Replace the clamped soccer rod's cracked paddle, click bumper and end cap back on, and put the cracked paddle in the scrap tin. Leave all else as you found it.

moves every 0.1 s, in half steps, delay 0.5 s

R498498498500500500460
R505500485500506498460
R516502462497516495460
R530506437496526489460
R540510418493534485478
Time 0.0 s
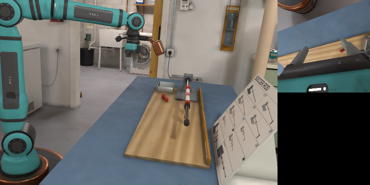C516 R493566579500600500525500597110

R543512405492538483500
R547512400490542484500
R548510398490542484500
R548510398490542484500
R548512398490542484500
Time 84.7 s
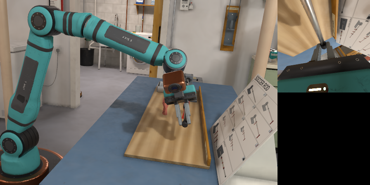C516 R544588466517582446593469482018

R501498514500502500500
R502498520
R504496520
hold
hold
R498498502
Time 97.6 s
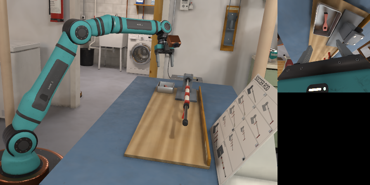C516 R542572646513593465594500534080

done
